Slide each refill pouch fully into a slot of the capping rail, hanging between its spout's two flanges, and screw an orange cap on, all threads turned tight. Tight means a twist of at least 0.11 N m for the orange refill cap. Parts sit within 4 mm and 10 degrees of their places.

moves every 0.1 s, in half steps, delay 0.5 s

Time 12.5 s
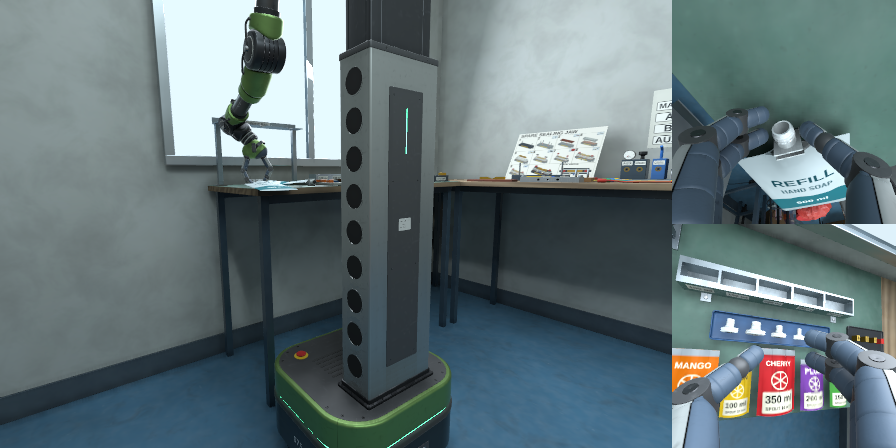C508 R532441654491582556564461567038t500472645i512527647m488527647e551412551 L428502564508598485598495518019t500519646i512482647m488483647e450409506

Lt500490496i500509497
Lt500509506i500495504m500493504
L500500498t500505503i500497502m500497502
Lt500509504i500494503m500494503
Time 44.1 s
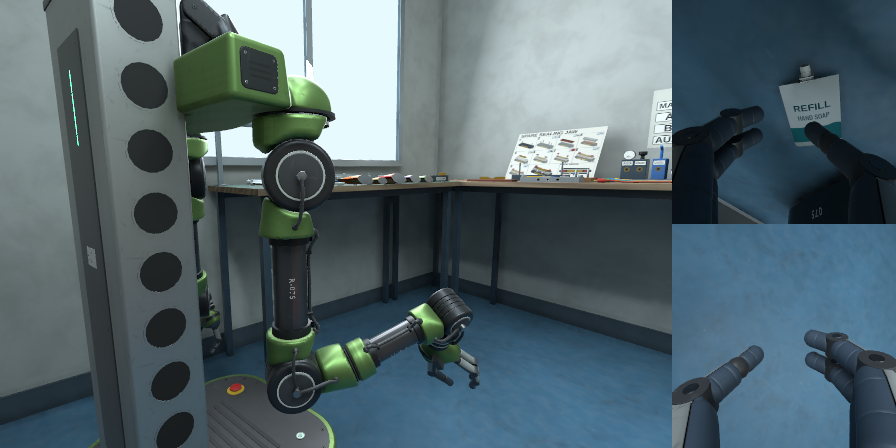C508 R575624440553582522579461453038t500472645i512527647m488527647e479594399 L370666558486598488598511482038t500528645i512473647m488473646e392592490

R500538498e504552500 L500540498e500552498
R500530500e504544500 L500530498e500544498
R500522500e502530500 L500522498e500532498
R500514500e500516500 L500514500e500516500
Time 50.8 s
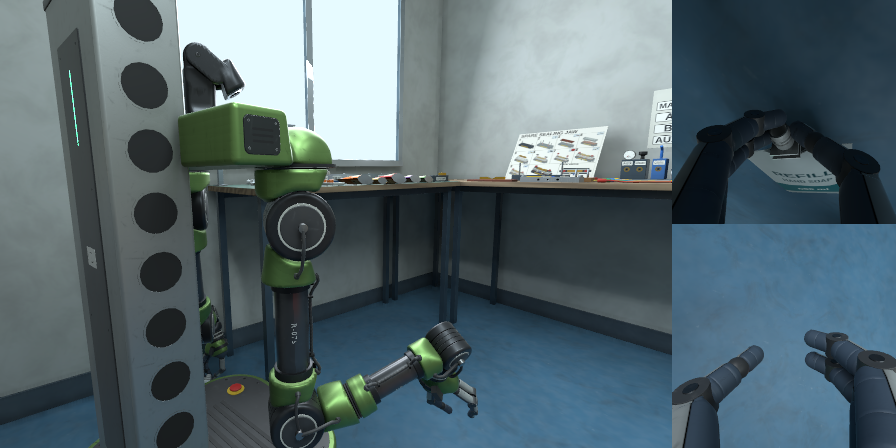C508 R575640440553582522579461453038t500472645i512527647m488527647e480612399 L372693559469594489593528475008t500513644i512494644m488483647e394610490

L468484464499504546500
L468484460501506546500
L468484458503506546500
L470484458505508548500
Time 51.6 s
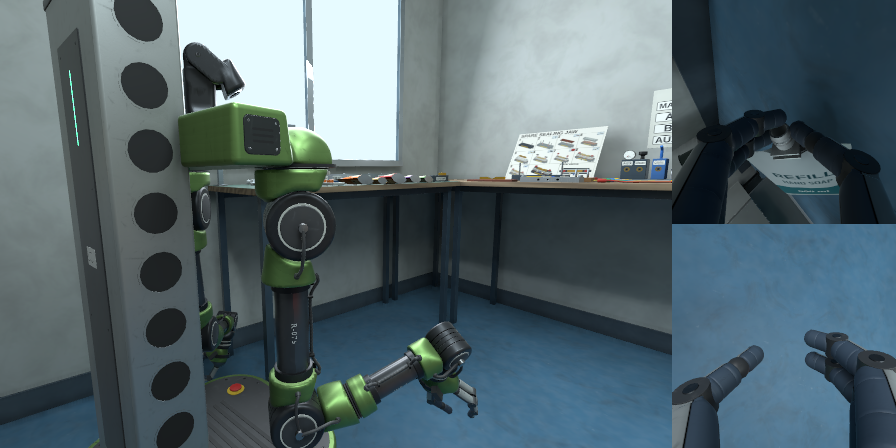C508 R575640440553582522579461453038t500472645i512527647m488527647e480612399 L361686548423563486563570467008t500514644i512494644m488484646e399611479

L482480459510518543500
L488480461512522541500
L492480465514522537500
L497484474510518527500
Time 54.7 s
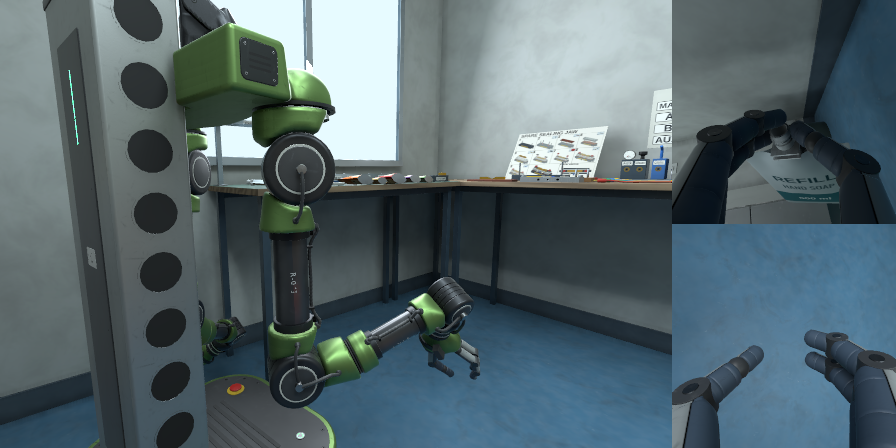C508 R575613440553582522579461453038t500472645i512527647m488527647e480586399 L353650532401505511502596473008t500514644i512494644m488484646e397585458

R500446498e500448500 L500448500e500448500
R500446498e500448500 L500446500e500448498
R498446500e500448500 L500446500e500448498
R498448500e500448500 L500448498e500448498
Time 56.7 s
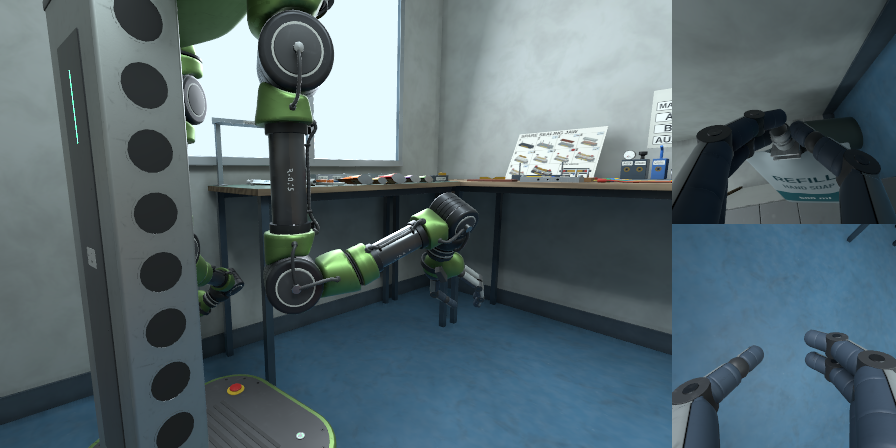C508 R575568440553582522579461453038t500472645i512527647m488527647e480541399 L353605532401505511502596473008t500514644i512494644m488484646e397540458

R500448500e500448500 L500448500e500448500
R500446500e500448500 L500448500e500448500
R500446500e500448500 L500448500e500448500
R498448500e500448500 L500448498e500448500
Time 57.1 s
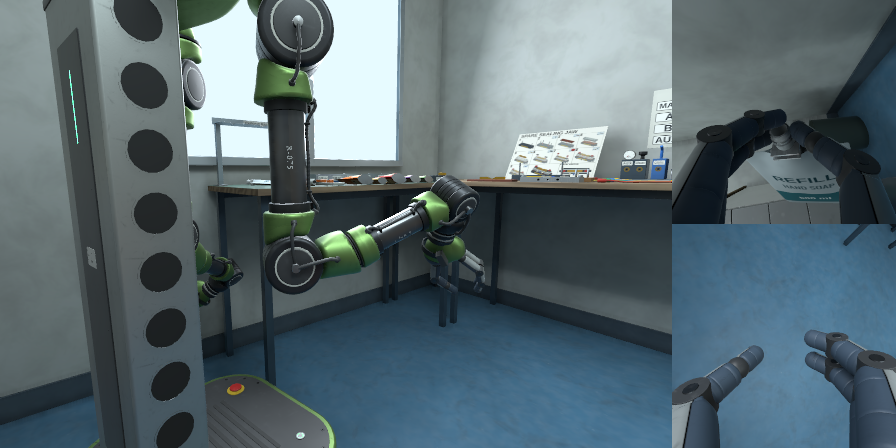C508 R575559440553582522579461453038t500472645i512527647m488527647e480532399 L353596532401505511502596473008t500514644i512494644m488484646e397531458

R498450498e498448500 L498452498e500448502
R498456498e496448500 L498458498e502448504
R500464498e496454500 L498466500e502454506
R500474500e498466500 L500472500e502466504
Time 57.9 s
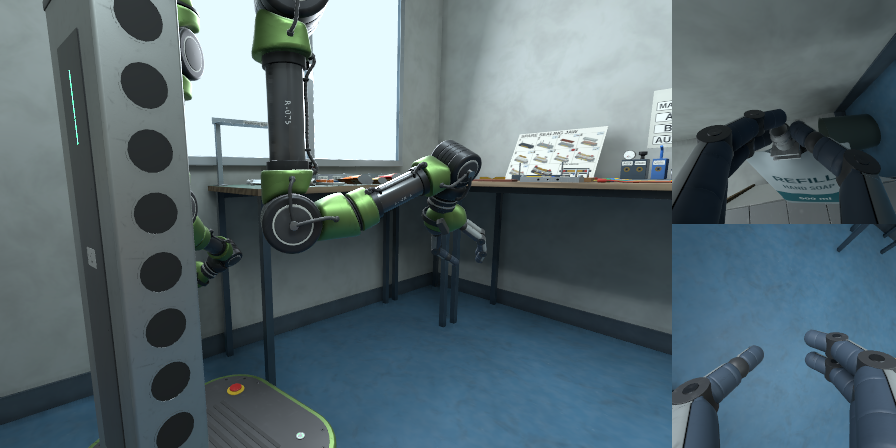C508 R575543440553582522579461453038t500472645i512527647m488527647e480514399 L353580532401505511502596473008t500514644i512494644m488484646e397514459

L495494510504498494500
L491490522511496487500
L484484537517494479500
L479478547524496473500
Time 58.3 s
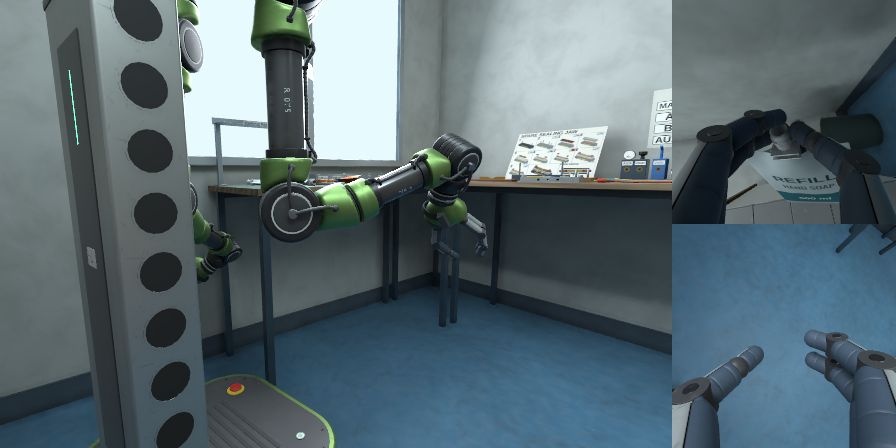C508 R575541440553582522579461453038t500472645i512527647m488527647e480512399 L353578532401505511502596473008t500514644i512494644m488484646e397511459

L475472557528496470500
L472468563532498468500
L472462569536500470500
L472460571538502470500
L474456571538504472500
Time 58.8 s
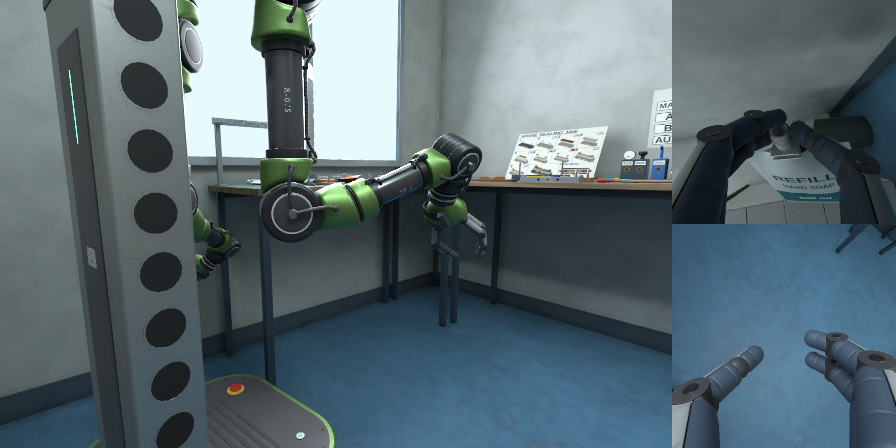C508 R576541440553582522579461453038t500472645i512527647m488527647e480512399 L351576536401513509511597480008t500514644i512494644m488484646e398511459

L474454569540506472500
L476450569541508476500
L478448567541508478500
L480444565543510480500
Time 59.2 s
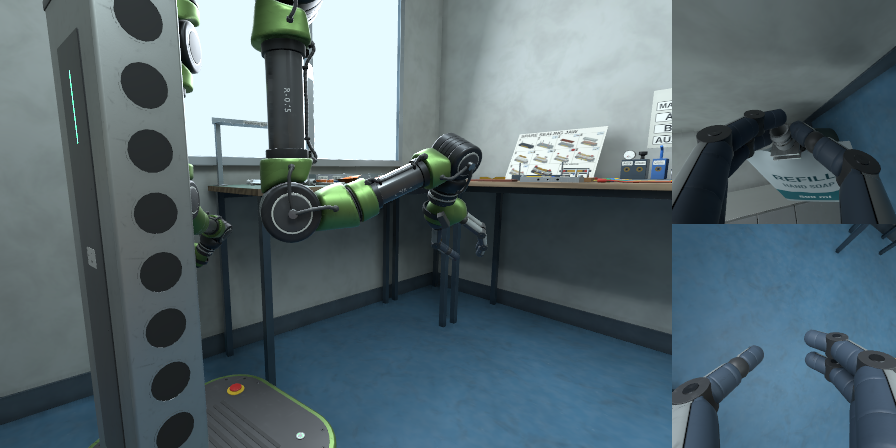C508 R576541440553582522579461453038t500472645i512527647m488527647e480512399 L347571547405529512529596498008t500514644i512494644m488484646e400511459

L480444563543510480500
L483442559543510482500
L483442557545510485500
L485440553545508487500
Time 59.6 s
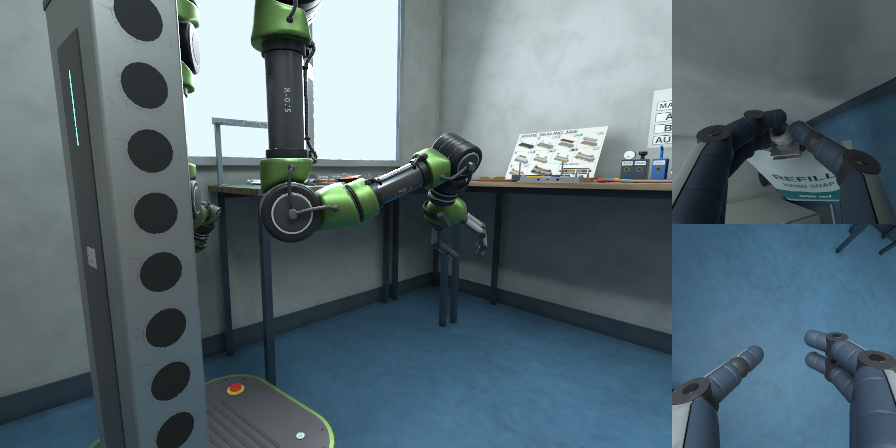C508 R576541440553582522579461453038t500472645i512527647m488527647e480512399 L343564559411540523544588519008t500514644i512494644m488484646e402511460

L485440549547508487500
L487436545547508489500
L488438541547508491500
L490440533543506492500
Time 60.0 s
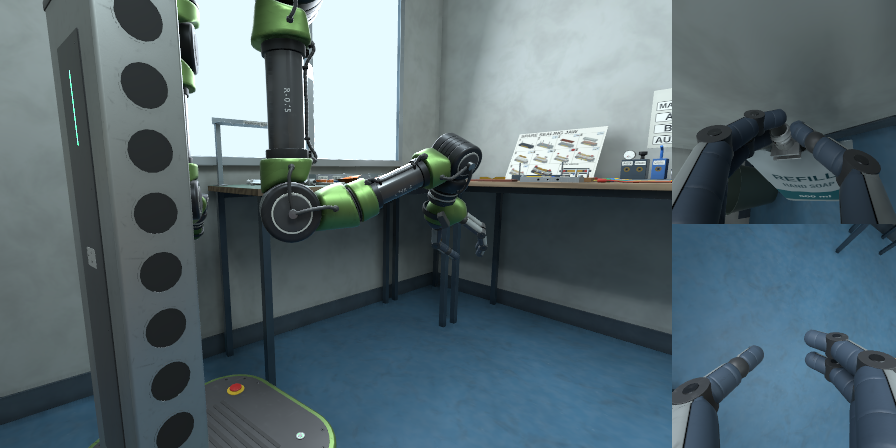C508 R576541440553582522579461453038t500472645i512527647m488527647e480512399 L340554571418542538555575537008t500514644i512494644m488484646e402511462

L492448528538504494500
L495458518528502496500
L497470510520500497500
L498482504512500499500
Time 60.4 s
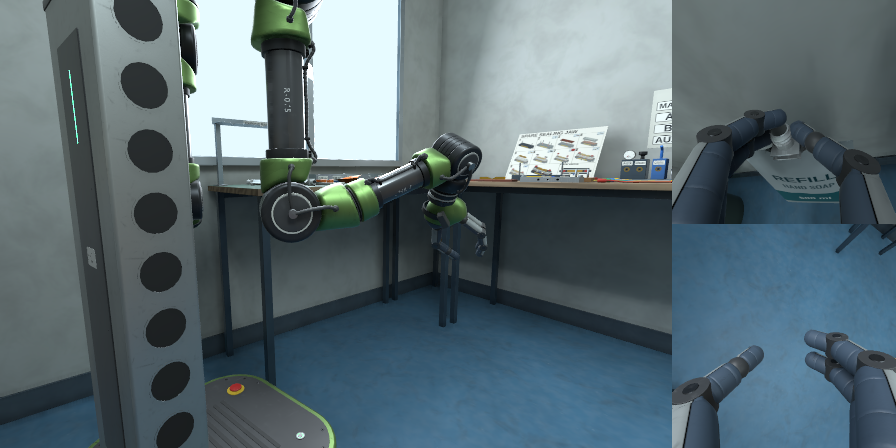C508 R576541440553582522579461453038t500472645i512527647m488527647e480512399 L338544580423536553563558552008t500514644i512494644m488484646e403511462

hold
hold
hold
hold
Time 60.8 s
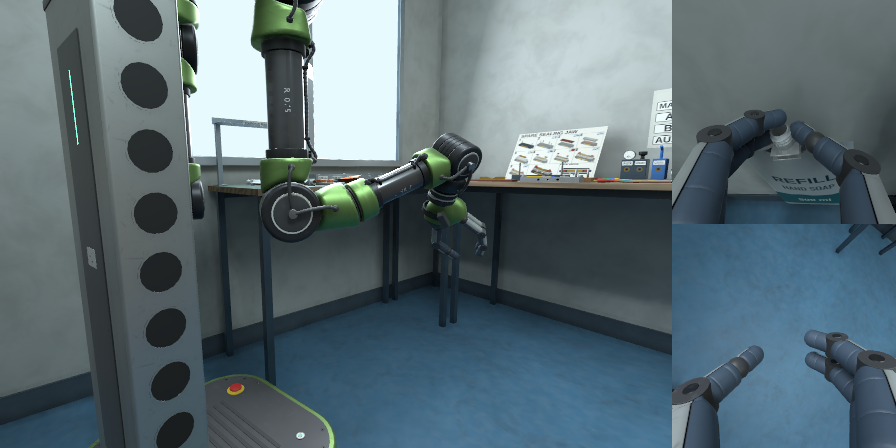C508 R576541440553582522579461453038t500472645i512527647m488527647e480512399 L337535585425527561566543562008t500514644i512494644m488484646e403511462

R498498498
R498494498 L500496500
R498490498e500490500 L500490500e500490500
R500482500e500482500 L500482500e500482500
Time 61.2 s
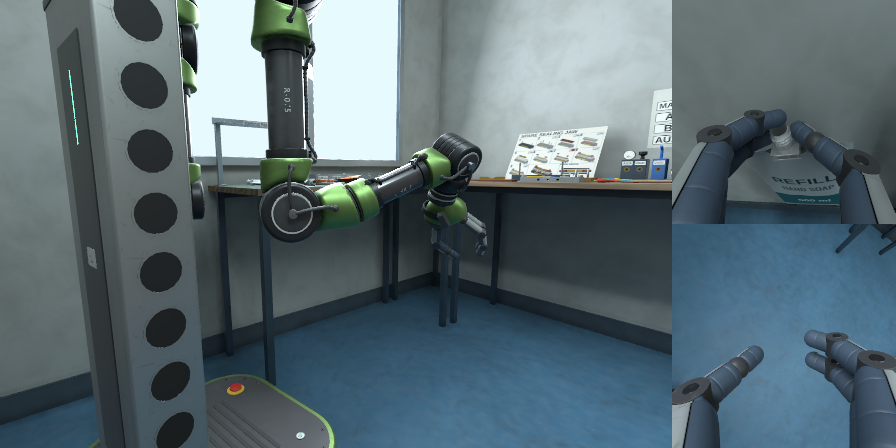C508 R576541440553582522579461453038t500472645i512527647m488527647e480512399 L336534585425525562566541563008t500514644i512494644m488484646e404511462

R500474500e500472500 L500474498e500472500
R500466500e500466500 L500466498e500466500
R500458498e500458500 L500458498e500458500
R500450498e500452500 L498450498e500452500
R498444498e500448500 L498444498e500448500
R498438498e502448500 L498438498e500448500
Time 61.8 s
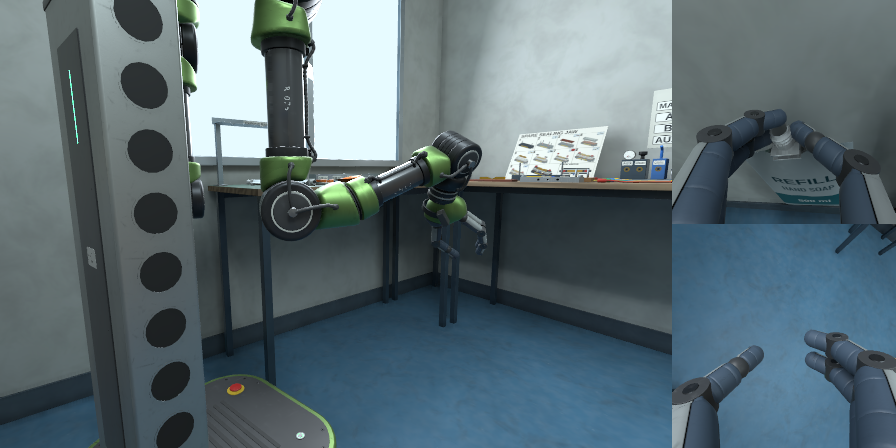C508 R575539440553582522579461453038t500472645i512527647m488527647e480509399 L336532586425525562566541563008t500514644i512494644m488484646e404509462

R498436498e502448500 L500436500e500448500
R500438500e504448500 L500438500e500448500
R500444500e502448500 L500444500e500448500
R500448500e500448500 L498448498e500448500
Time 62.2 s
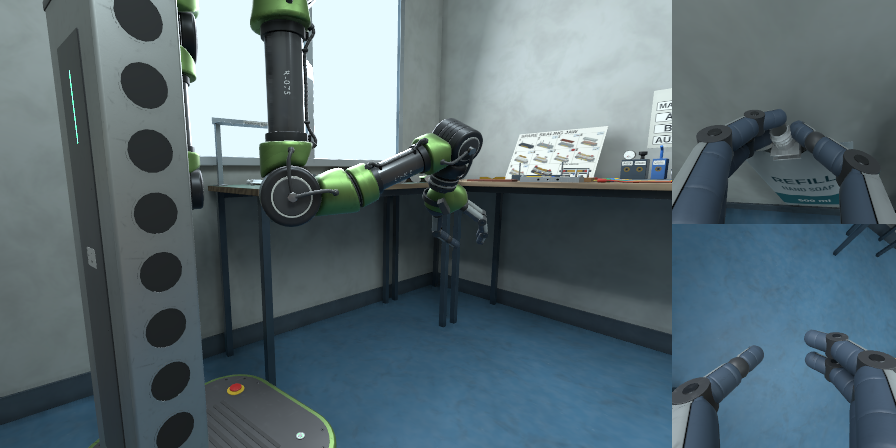C508 R576531440553582522579461453038t500472645i512527647m488527647e480502399 L337525585425525562566541563008t500514644i512494644m488484646e404501462

R498450498e498448500 L498448498e500448500
R498448498e500448500 L498446498e500448500
R498448498e500448500 L500448498e500448500
R500446498e500448500 L500448498e500448500
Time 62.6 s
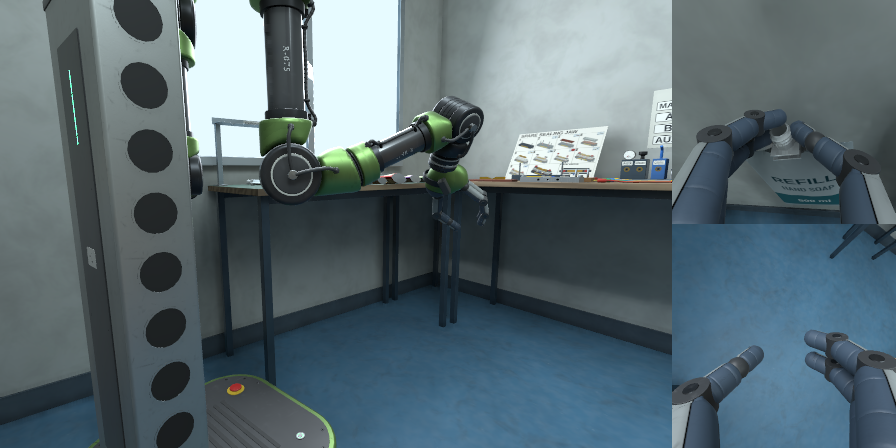C508 R575521440553582522579461453038t500472645i512527647m488527647e480493399 L337514586425525562566540563008t500514644i512494644m488484646e404492462

R500448498e500448500 L500450498e500448500
R500446498e500448500 L498446500e500448500
R498448498e500448500 L498446500e500448500
R498448500e500448500 L498446500e500448500
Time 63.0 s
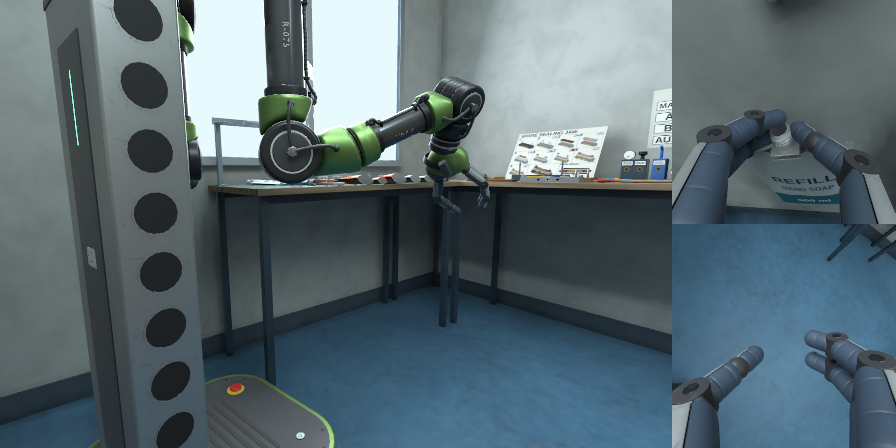C508 R575512440553582522579461453038t500472645i512527647m488527647e480484399 L336505586425525562566541563008t500514644i512494644m488484646e404483462

R498450500e500448500 L500450498e500448500
R500450500e500448500 L500450498e500448500
R500446498e500448500 L500446498e500448500
R500446498e500448500 L498446498e500448500
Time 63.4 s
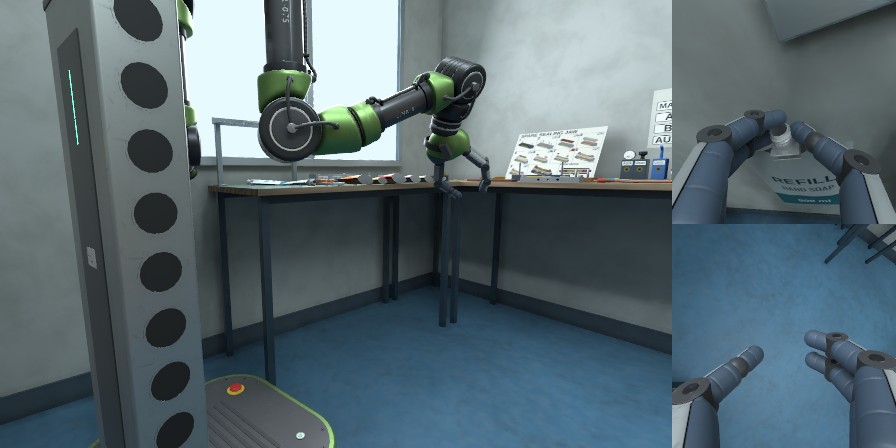C508 R576503440553582522579461453038t500472645i512527647m488527647e480475399 L337496586425525562566541563008t500514644i512494644m488484646e404474462

R498446498e500448500 L498446498e500448500
R498448498e500448500 L498448498e500448500
R498450498e498448500 L498450498e500448500
R500446498e500448500 L500446498e500448500
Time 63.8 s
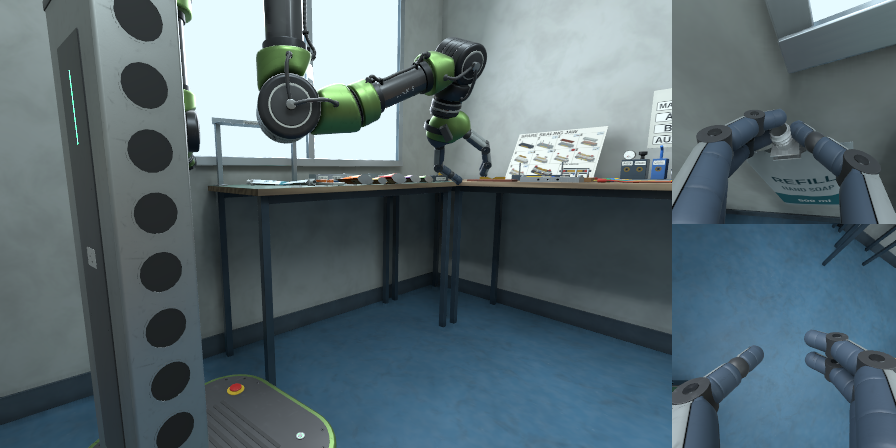C508 R575494441553582522579461453038t500472645i512527647m488527647e480466399 L337487586425525562566541563008t500514644i512494644m488484646e404465462

R500448498e500448500 L500448498e500448500
R500444498e502448500 L500444498e500448500
R498448498e500448500 L498448498e500448500
R498446498e500448500 L498446498e500448500
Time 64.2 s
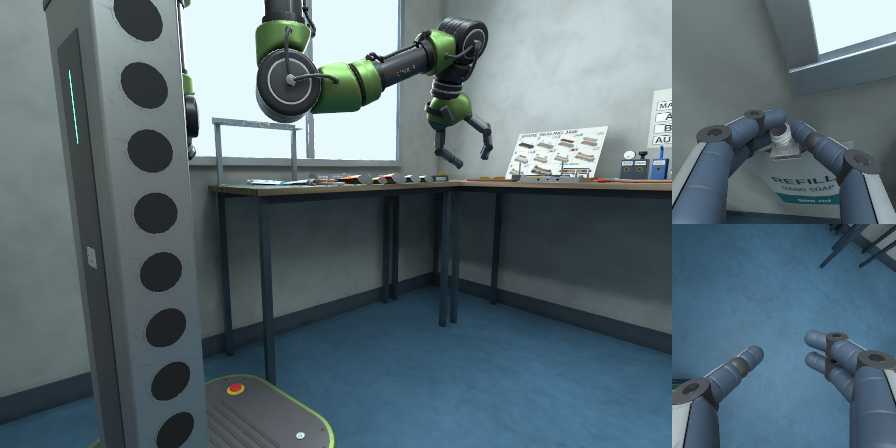C508 R575485440553582522579461453038t500472645i512527647m488527647e480457399 L337478586425525562566541563008t500514644i512494644m488484646e404456462

R498448498e498448500 L498448498e500448500
R498448500e500448500 L498448500e500448500
R500448500e500448500 L500448500e500448500
R500448498e500448500 L500448500e500448500
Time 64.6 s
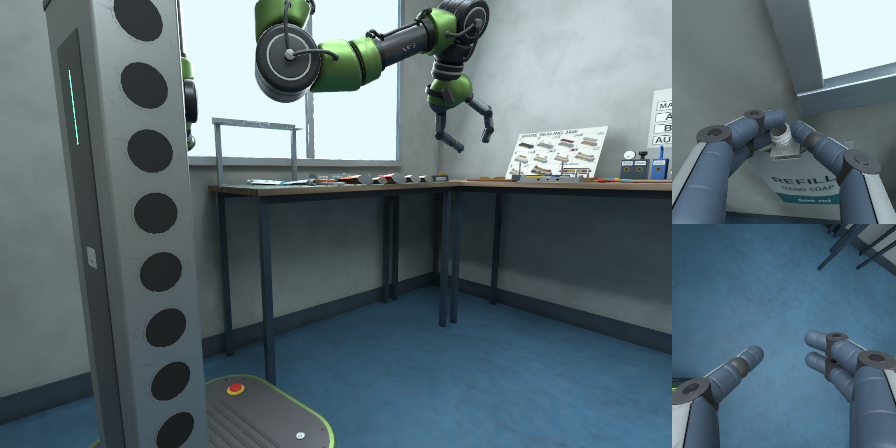C508 R576476440553582522579461453038t500472645i512527647m488527647e480448399 L337469585425525562566541563008t500514644i512494644m488484646e404447462

R500446498e500448500 L500446498e500448500
R498448498e500448500 L498448498e500448500
R498446498e500448500 L498446498e500448500
R498448498e500448500 L498448498e500448500
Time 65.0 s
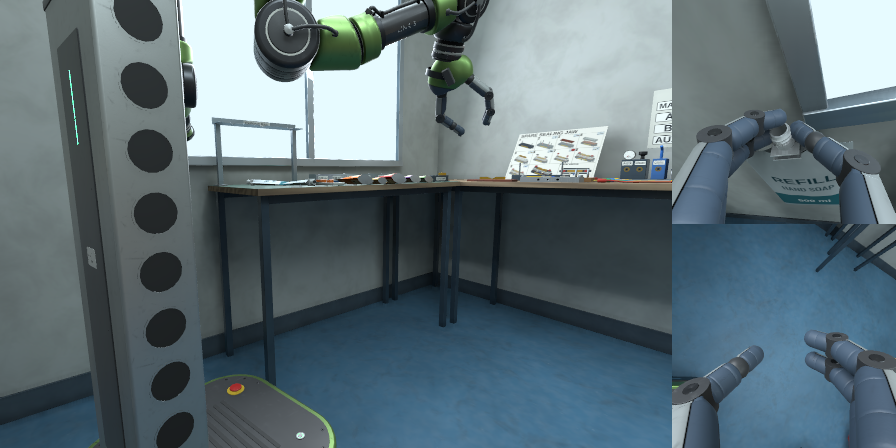C508 R575467440553582522579461453038t500472645i512527647m488527647e480439399 L336460586425525562566541563008t500514644i512494644m488484646e404438462

R498448498e500448500 L498448498e500448500
R498448498e500448500 L498448498e500448500
R500448498e500448500 L498448498e500448500
R500450498e500448500 L500450498e500448500
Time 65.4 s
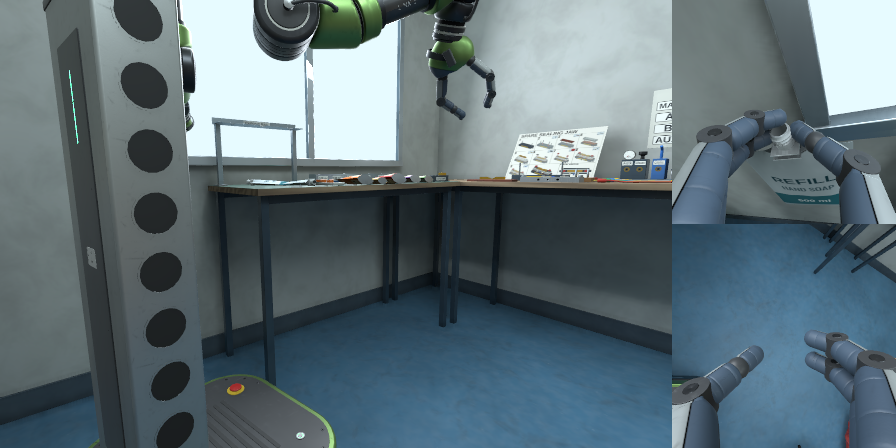C508 R576458440553582522579461453038t500472645i512527647m488527647e480430399 L337451586425525562566541563008t500514644i512494644m488484646e404430462

R500456498e498448500 L500456498e500448500
R498464498e496454500 L500464498e500454500
R498474498e496466500 L498472498e500466500
R498482498e498480500 L498482498e500480500
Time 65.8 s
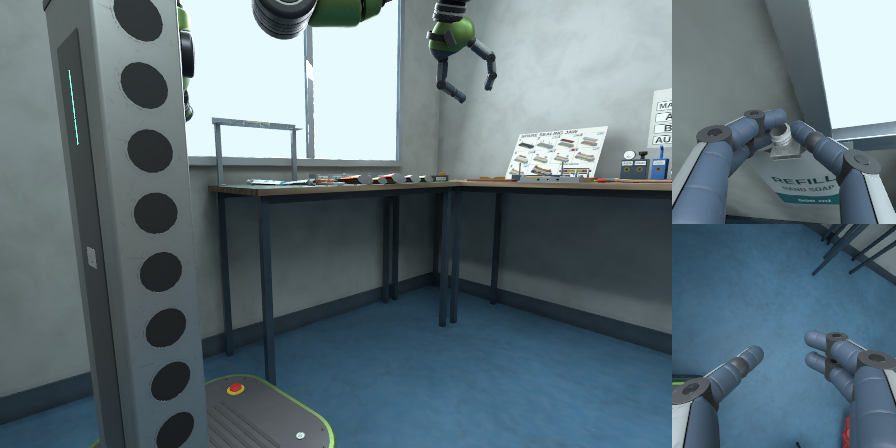C508 R575449440553582522579461453038t500472645i512527647m488527647e480421399 L336443586425525562566541563008t500514644i512494644m488484646e404421462

Re500490500 L498490498
hold
hold
hold
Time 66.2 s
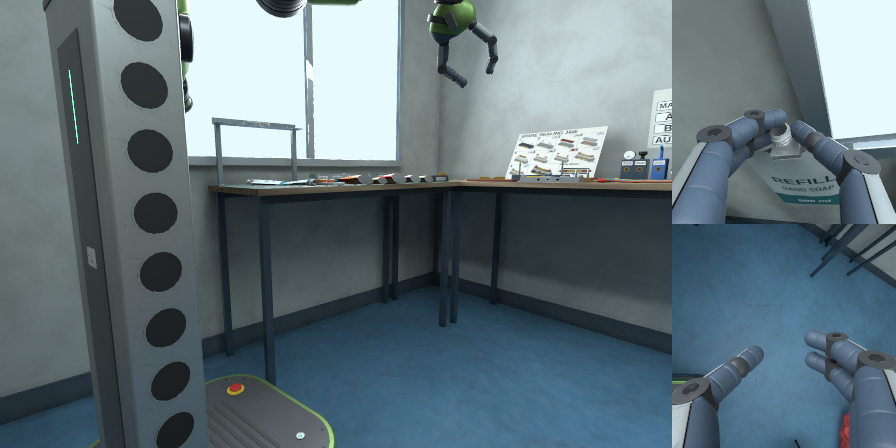C508 R576442440553582522579461453038t500472645i512527647m488527647e480413399 L337435586425525562566541563008t500514644i512494644m488484646e404412462

hold
B501498503
B504495510
B508491518
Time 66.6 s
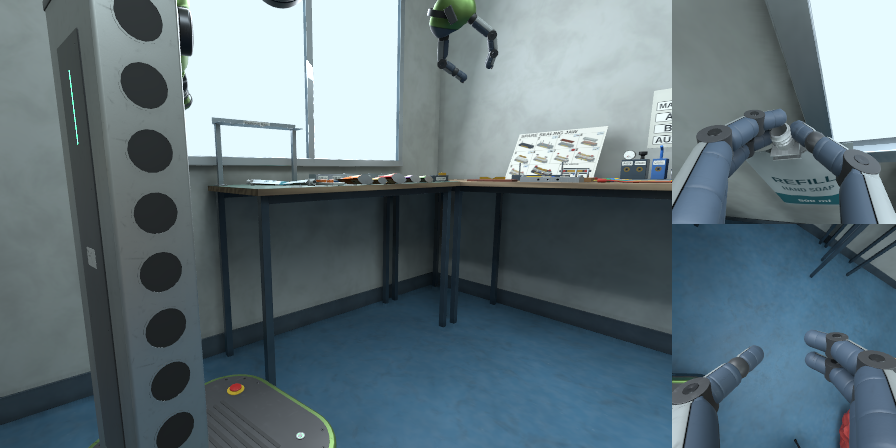C508 R575441440553582522579461453038t500472645i512527647m488527647e480412399 L337434586425525562566541563008t500514644i512494644m488484646e404411462

B511488527
B514484534
R504500500 B517481542
B520477549
B523474556
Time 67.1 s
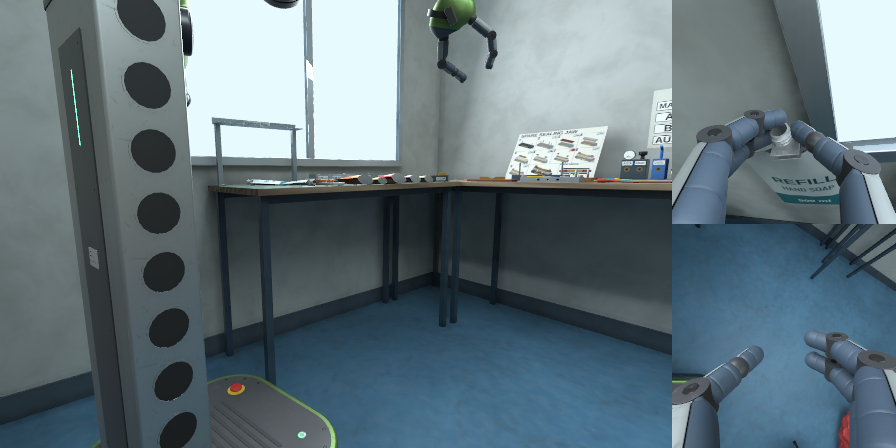C508 R577440444553582523580461455038t500472645i512527647m488527647e482412400 L334434583424525560564540565008t500514644i512494644m488484646e405411461

B526472562
B529470567
B531468572
B533465577
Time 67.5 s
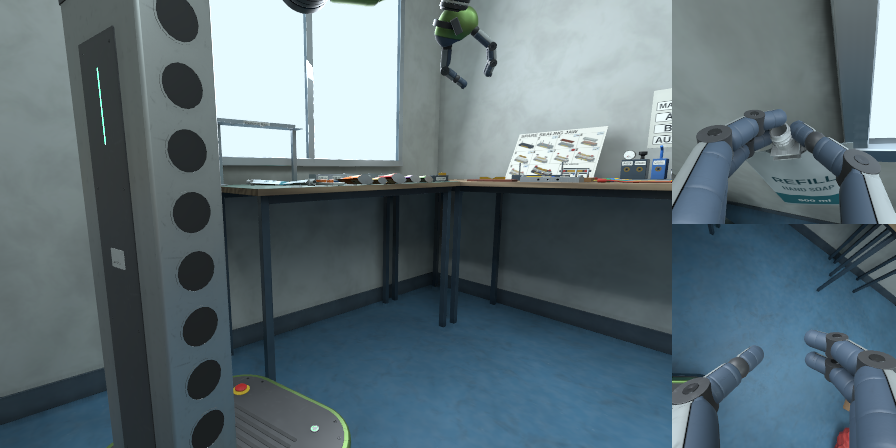C508 R583440461550582529585461464038t500472645i512527647m488527647e494412407 L326434572418525551556540572008t500514644i512494644m488484646e410411459

B534464581
B536463584
B537462586
B538461588
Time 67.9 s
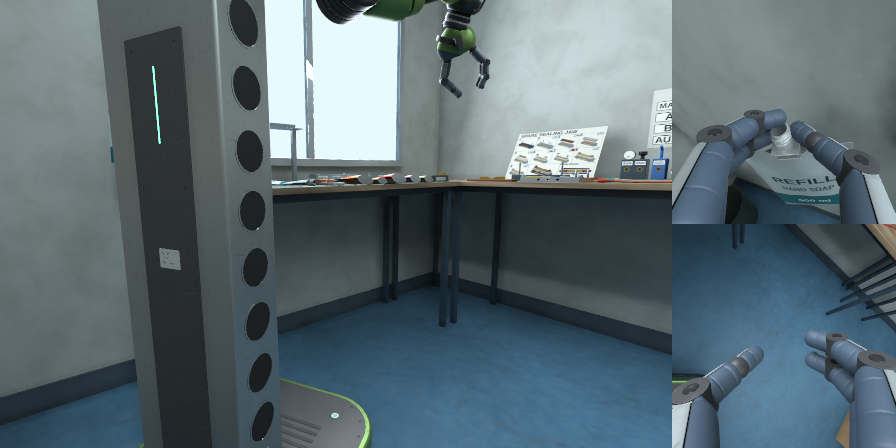C508 R590440491543582538590461481038t500472645i512527647m488527647e512412421 L317434551409525535542540581008t500514644i512494644m488484646e420411456

B538461589
B538461589
B537461587
B536462586
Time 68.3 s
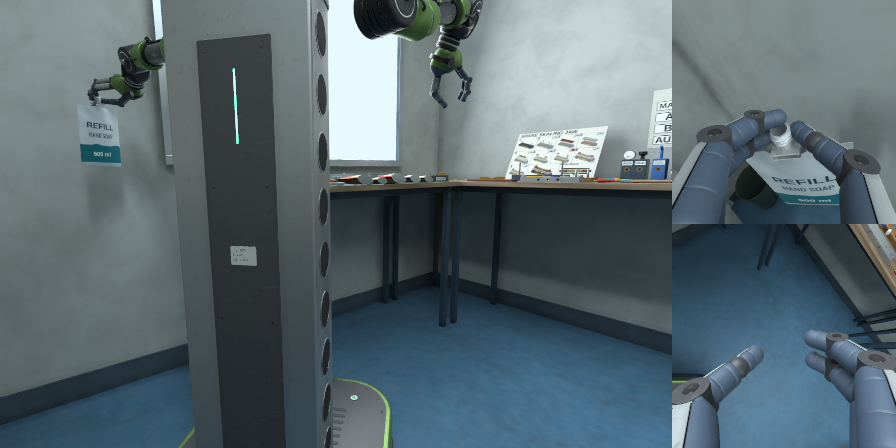C508 R590440529533582547592461502038t500472645i512527647m488527647e531412443 L310434523404525512522540589008t500514644i512494644m488484646e433411456

B536463584
B535464581
B533465576
B530468572
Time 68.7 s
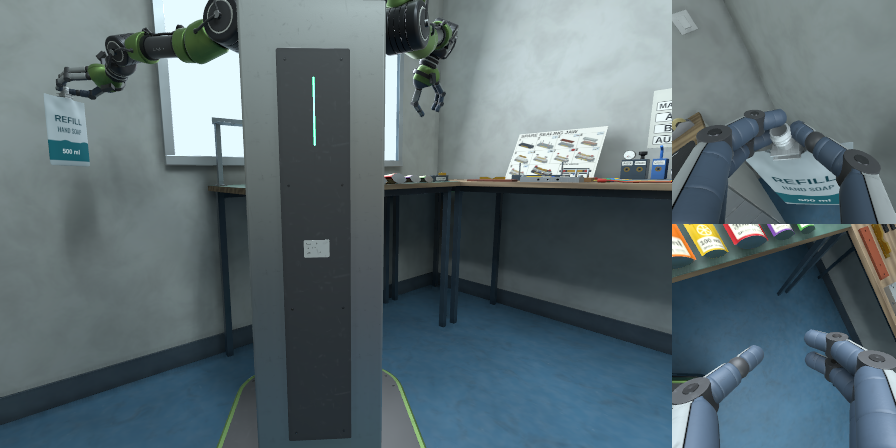C508 R579441569520582553589461526038t500472645i512527647m488527647e544412471 L310434493404525488499541591008t500514644i512494644m488484646e446411458

B528470567
B526472562
B523475555
B520478549
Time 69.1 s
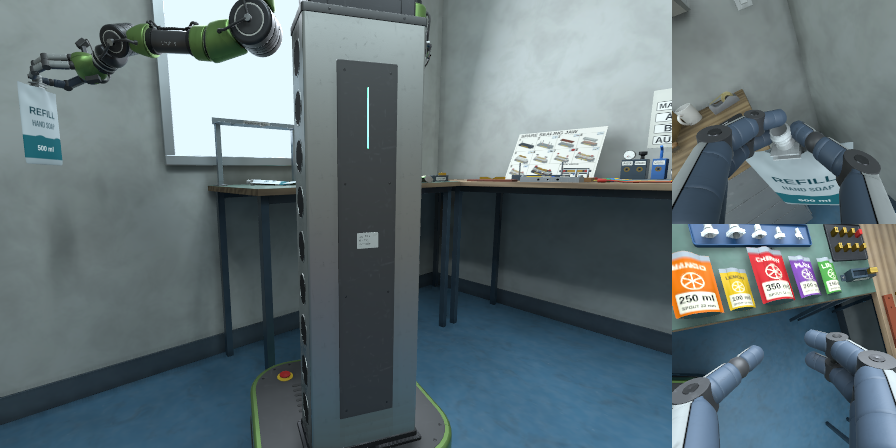C508 R562441602507582557580461545038t500472645i512527647m488527647e550412498 L317434466409525466478541589008t500514644i512494644m488484646e458411463

B517481541
B514484534
B510488526
B507492518
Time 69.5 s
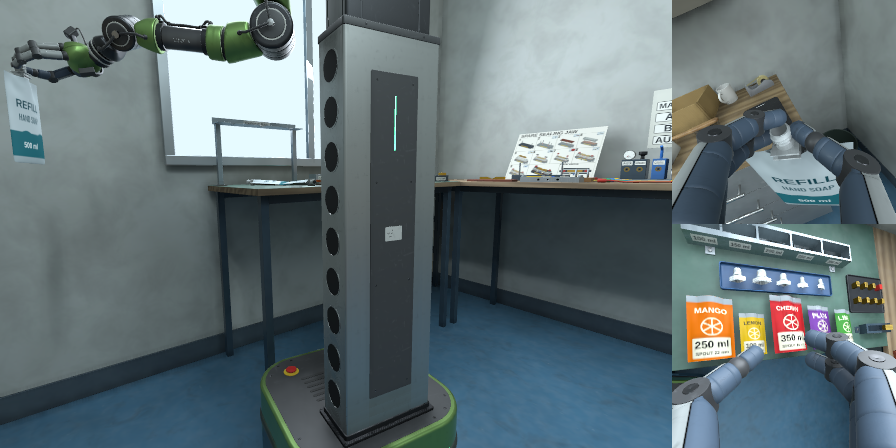C508 R543441624497582557571461559038t500472645i512527647m488527647e550412520 L327434447417525450462541583008t500514644i512494644m488484646e465411469

B503496510
B505496503
B513489500
B526479500
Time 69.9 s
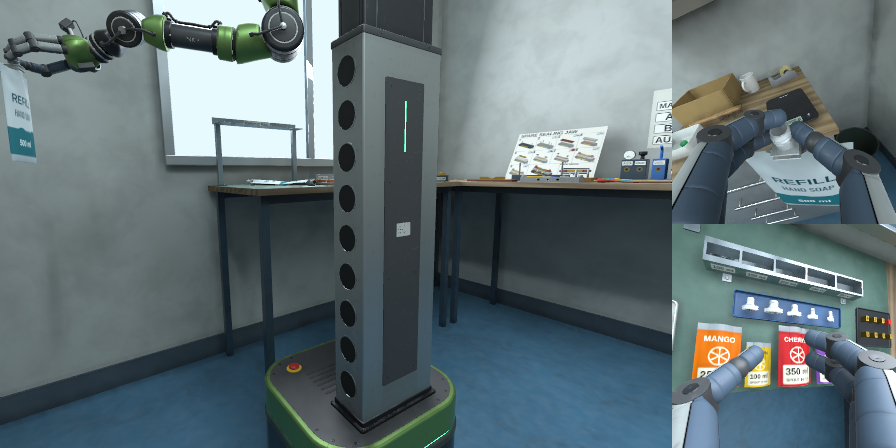C508 R530441635491582556564461566038t500472645i512527647m488527647e548412532 L334434437423525442454541579008t500514644i512494644m488484646e469411473

B533473500
B532475500
B523482500
hold
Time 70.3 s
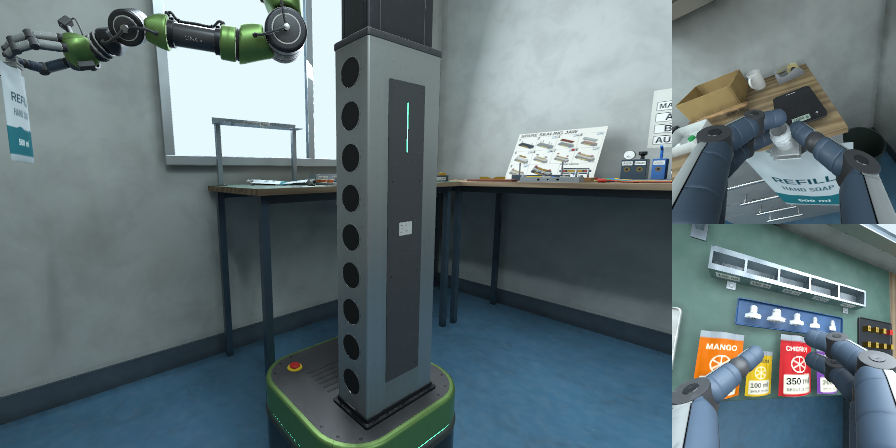C508 R528440638490582557563461567038t500472645i512527647m488527647e548412536 L335434436424525441452540578008t500514644i512494644m488484646e470411476

hold
hold
hold
hold
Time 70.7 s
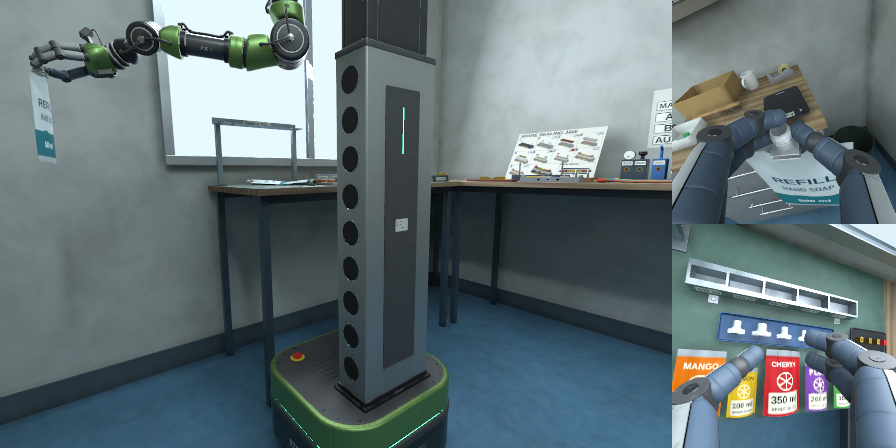C508 R528442657490582556563462567038t500472645i512527647m488527647e548412552 L335433455424524440452541578008t500514644i512494644m488484646e470411491

hold
hold
hold
hold
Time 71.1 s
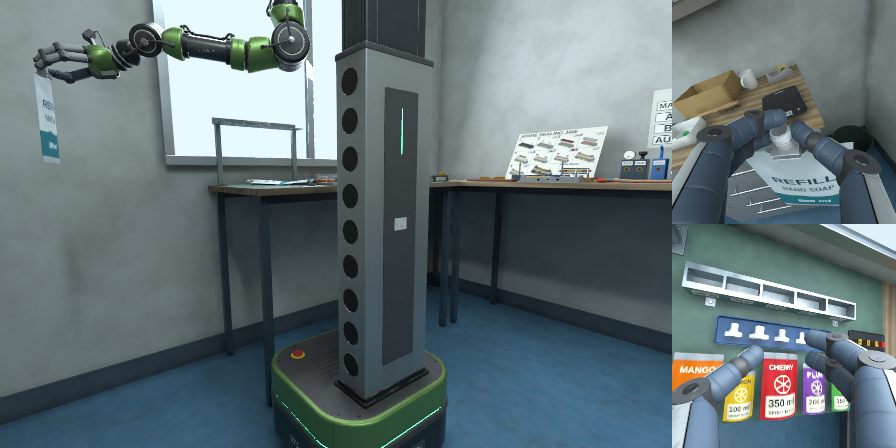C508 R528439652490582557563461567038t500472645i512527647m488527647e548412551 L335434450424525440452540578008t500514644i512494644m488484646e470411491

hold
hold
hold
hold
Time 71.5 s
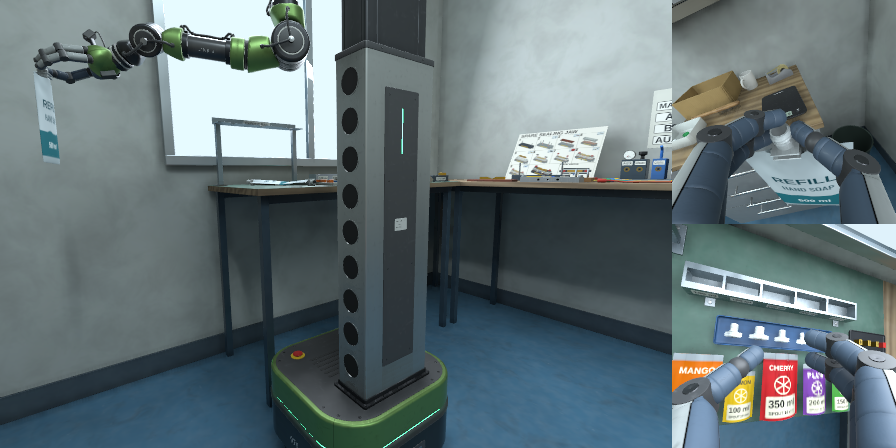C508 R528441656490582556563462567038t500472645i512527647m488527647e548412552 L335434454424525440452541578008t500514644i512494644m488484646e470411492

hold
R490504497498498504500 L499500522500504498500
R476506491495496510500 L496502540502510496500
R459508484493494518500 L494506568502516492500
